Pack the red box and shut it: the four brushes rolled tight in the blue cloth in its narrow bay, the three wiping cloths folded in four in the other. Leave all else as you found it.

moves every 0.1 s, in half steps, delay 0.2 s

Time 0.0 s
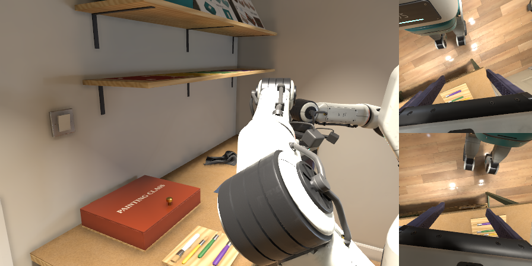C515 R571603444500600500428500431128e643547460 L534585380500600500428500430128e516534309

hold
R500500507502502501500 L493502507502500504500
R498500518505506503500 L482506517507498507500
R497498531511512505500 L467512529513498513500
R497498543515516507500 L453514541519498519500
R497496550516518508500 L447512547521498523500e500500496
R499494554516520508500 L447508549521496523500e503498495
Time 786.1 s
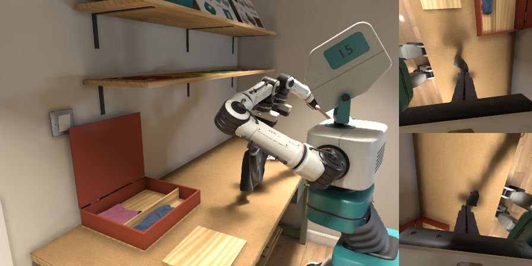C515 R574589570472596506583528451002e647552611 L551590531481596522417473549002e523543456

R513500494499498497500 L511502493
R521498490499500497500 L519504488498500499500
R525498487498500496500 L524506484498500496500
R527500487498500496500 L525506483498500496500
R529500485498500496500 L524506484498498496500
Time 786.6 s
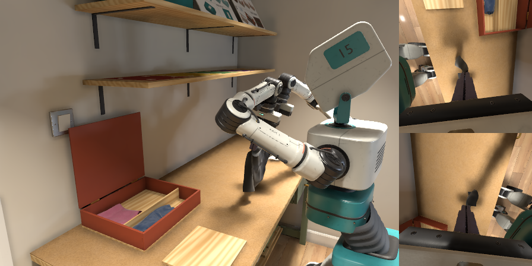C515 R577589569473596505583526451002e648551611 L554591529482596521417474549002e524541456

R529498485499500494500 L527508484496498495500
R527498487499500494500 L527508484
R526500486498500496500 L524506484498500496500
R524502489498498496500 L521508485498500496500
R509510496 L509516494
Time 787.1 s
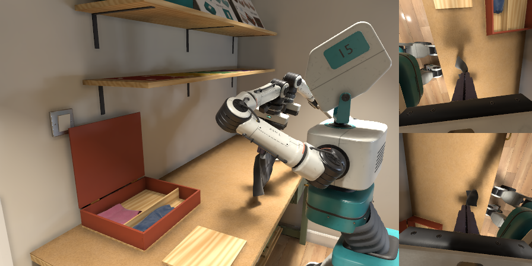C515 R585589565477597504584522451002e650550611 L561593525485597519416477549002e524541456

R493520503 L492522505
R486526508 L485524509
R485526509 L485524509
R485524509 L486524508e495510497
R484522511 L485524509502500501500e496508495
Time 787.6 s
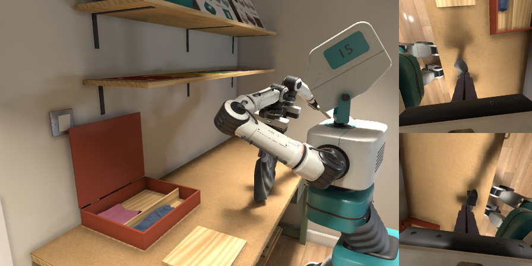C515 R585593565478598503585520451002e650552612 L561597525486597518415479549002e523543456

R481520512501500503500 L481518512
R476514511502500504500 L475514513502500504500
R475512513502500504500 L475512513502500504500
R477514514502500504500 L477514514502500504500
R476514516502500504500e497504501 L477514514502500504500
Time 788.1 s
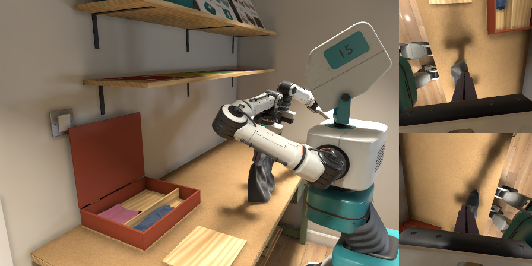C515 R580598568477597504585522452002e649556613 L556603528484597519416477549002e521546456

R477514514502500504500e497504501 L477514514502500504500
R475512513502500504500e496504500 L475512513502500504500
R475514513502500504500 L475514513502500504500
R477514514502500504500 L477514514
R477514514502500504500 L477514514502500504500
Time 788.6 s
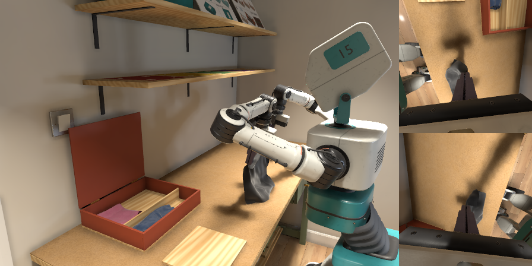C515 R573602572474596506584526452002e647558613 L550607531482596521417474548002e520549456

R477514514502500504500 L477516514502500504500
R478516512502500504500 L478518512502500504500
R478518512502500504500 L478516512502500504500
R478518512502500504500 L478516512502500504500
R478518512502500504500 L478518512502500504500
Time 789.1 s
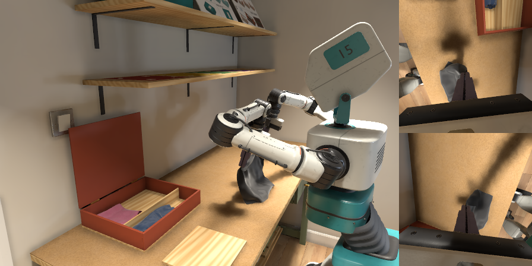C515 R567606575471595508583529452002e646560613 L543611535479595522418470548002e518552456

R480518513502500504500 L478518512502500504500
R480516513502500504500 L480518513502500504500
R478516512501500506500 L478518512502500504500
R478518512 L478516512504500505500e498504499
R478518512502500504500 L478516512e498504499
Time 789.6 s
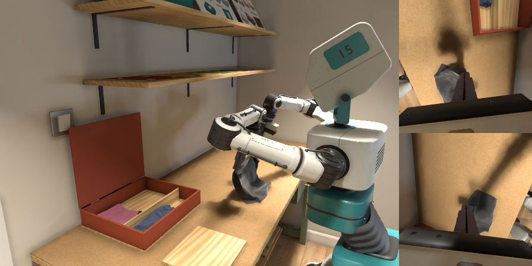C515 R561611579468594509582533453002e644563614 L538616539476594524419467548002e517555457

R480518513504500505500 L478518512502498504500e497506501
R480518513 L478520512502498504500
R479518510502500504500 L481518512502500504500
R479518510502500504500 L479518510502500504500
R478518512501500506500 L478518512504500505500
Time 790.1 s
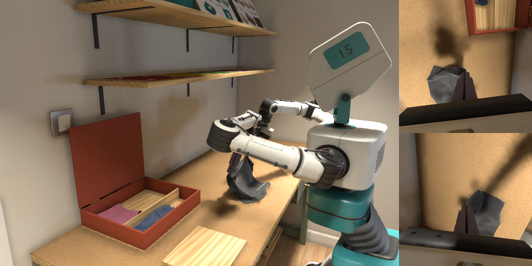C515 R555616582465593511581536454002e642566614 L532621542472593526420463546002e517557457

R480518513501500506500 L480516513
R485514509502500504500 L485514509502500504500
R490510505 L489510507
R493504503502500501500
L499502502
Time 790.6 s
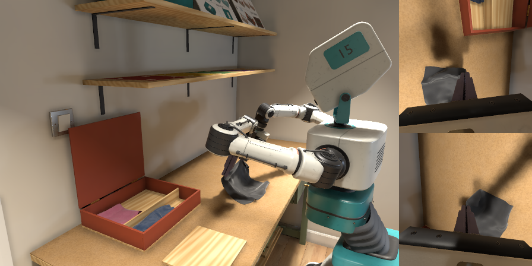C515 R550621585461591512579540454002e641569614 L527625545469591528421459546002e516560458

R500500500
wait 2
R504502498500498500500 L501502498500502500500
R510502495498496499500 L504504498
R515504491498494499500 L508508495498502499500
R519506488499492497500 L510510495497504498500
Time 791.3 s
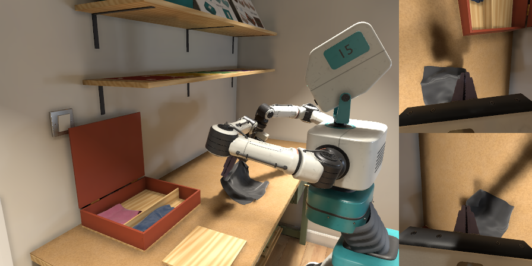C515 R550621585461591513579541455002e641570614 L526626545469591528421459546002e516561458

R522508488499490497500 L510512495498506496500
R522508488498490499500e520496506 L508512495498506496500
R523508486498490499500e518496505 L509510494
R523506486499490497500e516502505 L510508495498504499500
R522506488498490496500 L513506494499504497500
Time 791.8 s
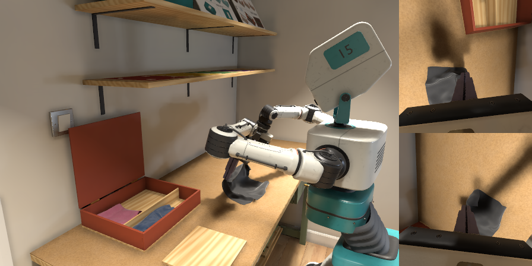C515 R555623582461592509583539461002e645570615 L529629544473592528422462550002e515562457

R522506488499490494500 L513506494499504497500
R523508486500490496500 L513506494498504499500
R520508487502492497500 L513506494498504499500
R520508487500490496500 L514506492499504497500
R520506487500490496500 L513504494499504497500
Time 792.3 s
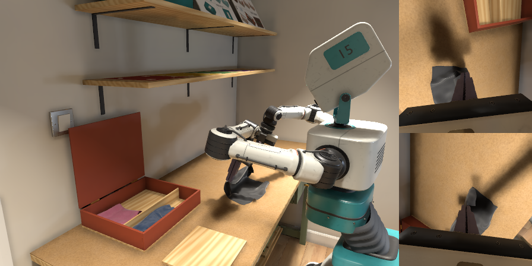C515 R561625579464593505588536468002e648571616 L532630542475593528424463553002e515563457

R523506486500490496500 L513504494498504499500
R523506486500490496500 L513506494498504499500
R520508487502492497500 L513506494498504499500
R520508487502492497500 L511506493498504499500
R520508487503492495500 L511506493499504497500
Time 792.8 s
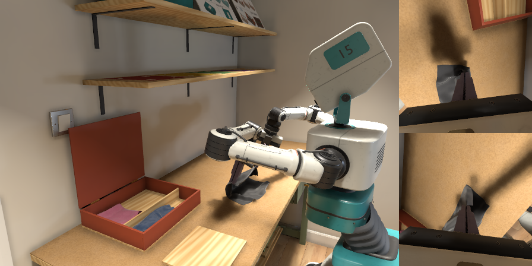C515 R567627575467594502592533477002e650571617 L536632541477593527425465556002e515564456

R520510487503492495500 L513508494499504497500
R520510487502492497500 L513508494498504499500
R520510487502492497500 L513508494498504499500e502494504
R520508487502492497500 L511506493497502498500
R519508486503492495500 L511506493499502497500
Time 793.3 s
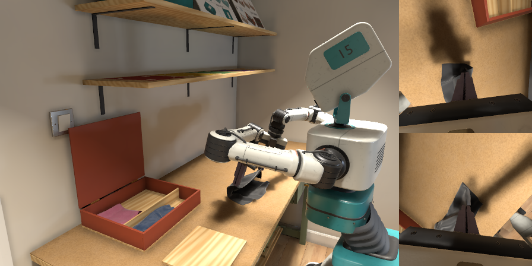C515 R573629571470595502594530485002e651572617 L539634539480594527427467559002e515565456

R516508489500494496500 L509506496499502497500
R513506491499494497500 L507504497498502499500
hold
hold
hold
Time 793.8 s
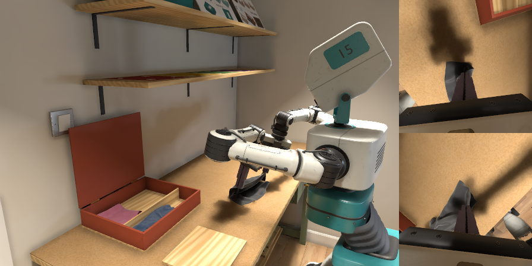C515 R577631568472596502596528491002e651572617 L542635537482595526427469561002e515564456

hold
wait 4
R501502498501502498500 L506500494498500499500
R504504498502504497500 L510500488497498498500
R508504495500506496500 L515500484496496495500
R509504494500508493500 L520500480493494493500
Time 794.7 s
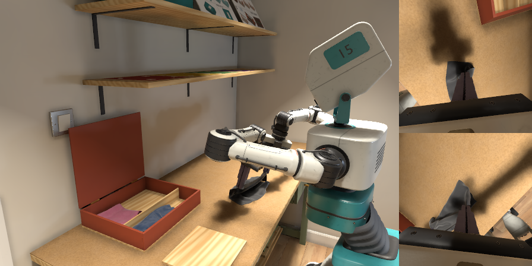C515 R578632568473596502596527490002e651572617 L543635537483595525427470562002e515564456

R509506494500508493500 L522500476491494492500
R509508494500508493500 L522500476493494493500
R509506494498508492500 L523500474492494495500
R509506494498508492500 L523500474490494494500
R509508494500510493500 L522502476491494492500
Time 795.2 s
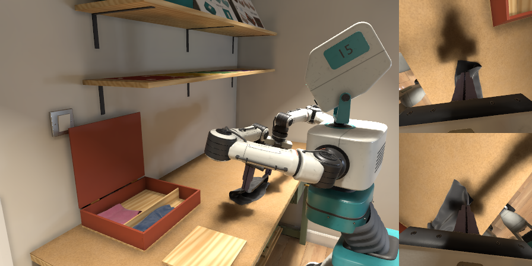C515 R580633566480598504596521483002e647572616 L548635531487597519422478559002e515564456

R509510494499510494500 L522504476491494492500
R508510495499508494500 L524508477491494492500
R509510496497508493500 L525510480493494493500
R508510495498508492500 L523510479492494495500
R509512494498510492500 L522508476490494494500
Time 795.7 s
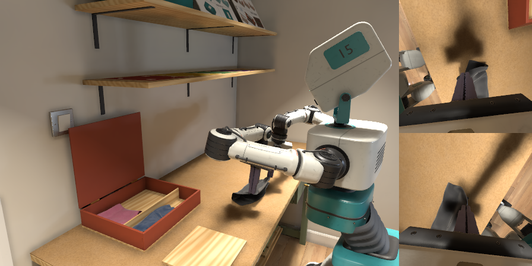C515 R582636564486599504596515475002e644572616 L555637524493599510418489556002e515564457

R509512494499510494500e492496497 L522508476491494492500e502498504
R508510495499508494500 L523508479491494492500
R505508496499506494500 L518508483494496494500
R504508498498506496500 L511506486495496497500
L505502492497498498500
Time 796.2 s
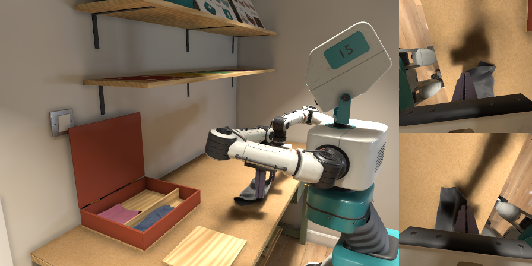C515 R584638563492600503594508467002e642572615 L561639518499600502414498552002e515564458

hold
R502500501501500498500
hold
hold
hold
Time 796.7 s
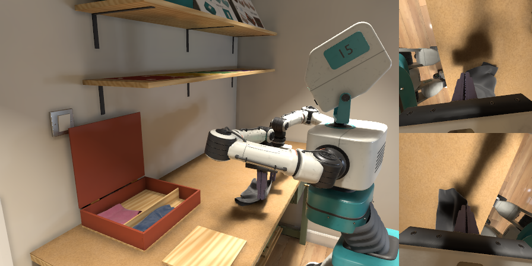C515 R585639563494600503593507465002e641572615 L562639517500600500414500551002e515564459

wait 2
L498504499
R499502502 L496508500
R499506502 L493512500
R498508503 L493514500
R498506503 L493516500
R498506503 L490516501
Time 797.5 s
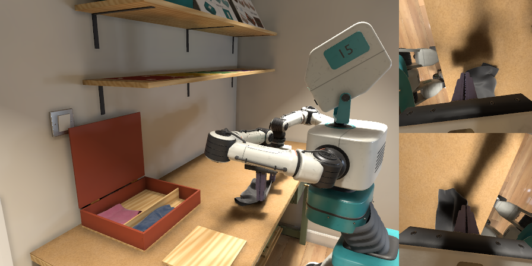C515 R584640563494600503593506465002e641573615 L561641517500600500414500551002e515565458

R498506503 L490514501
R498506503500498500500 L490514501497498501500
R497506505 L487512501
R497506505 L487512501
R496506502 L485512502
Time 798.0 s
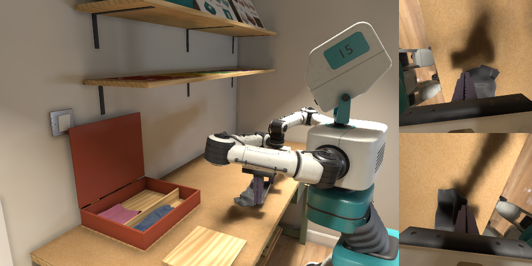C515 R584642563494600502594506466002e641574615 L558645518500600500413500550002e514568458

R498506503 L485512502
R498504503 L488508500
R500502504 L491506499
R500502504
hold
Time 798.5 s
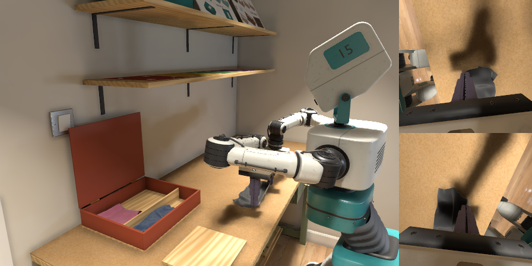C515 R583643563494600502594506466002e641575615 L555648519500600500413500550002e514570457

hold
hold
R501496503503506499500 L498496499499496502500
R501492503501514498500 L498492499499488502500
R501486503499520497500 L498486499499482502500
R501484506499524497500 L497482501500476500500
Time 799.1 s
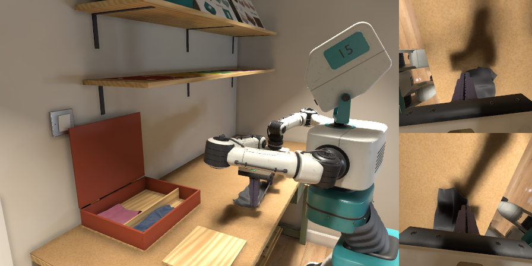C515 R582643564494600502593507464002e640575615 L555648519500600500413500549002e514570457

R500482504501526498500 L498480503498474499500
R500482504499526497500 L498480503497474501500e505480508
R500482504499528497500 L499480502499474502500
R500482504499528497500 L499480502499474502500
R498482503499528497500 L499480502500474500500
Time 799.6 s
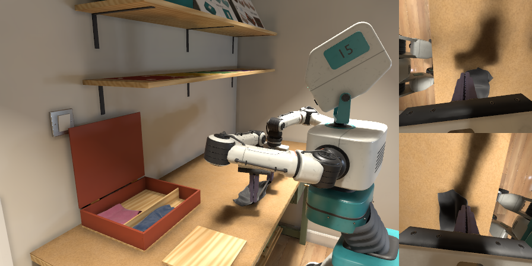C515 R582639564496600502584504445002e640573614 L555643520500600500404500529002e514567457

R498482503499526497500 L500480504498472499500
R498480503499526497500 L498480503497472501500
R501480503499528497500 L498480503499474502500
R501482503499528497500e499484497 L500480504502474501500
R499484502499526497500e498482496 L501480503500474500500
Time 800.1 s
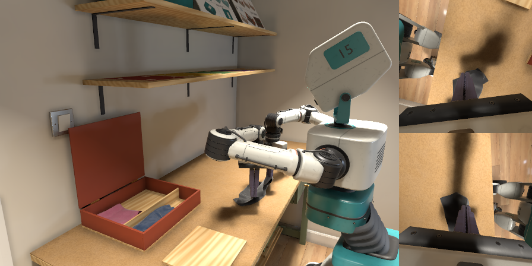C515 R582634565499600501567502426002e639570613 L555638521500600499400500505002e515564458

R499486502499520497500 L499484502497478501500
R499490502501516498500 L499488502499486502500
L500494500500492500500
hold
hold
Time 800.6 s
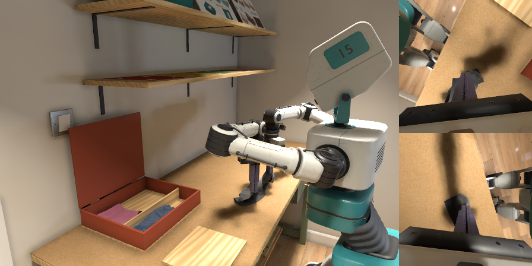C515 R581631565501600501550500414002e638567613 L554633522500600499401500484002e516561458

hold
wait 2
R506498502500496500500 L503500499500504500500
R511498502500490500500 L509500501500508500500
R518500502500482500500 L515500502499512502500
R522500502498476499500 L519500503499516502500
